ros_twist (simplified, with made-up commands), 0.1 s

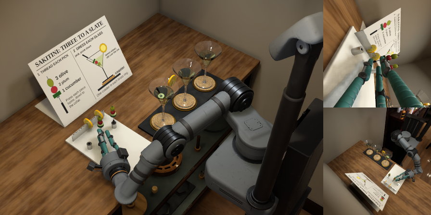R 581 231 63, 87 -50 -6, 26 35 90, 26. Camera -268 945 1369, 42 -54 -73, -78 -62 1

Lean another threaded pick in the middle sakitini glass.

twist: {linear: {x: 0.004, y: 0.001, z: 0.000}, angular: {x: 0.00, y: 0.00, z: 0.00}}
gripper: {position: 0.026}
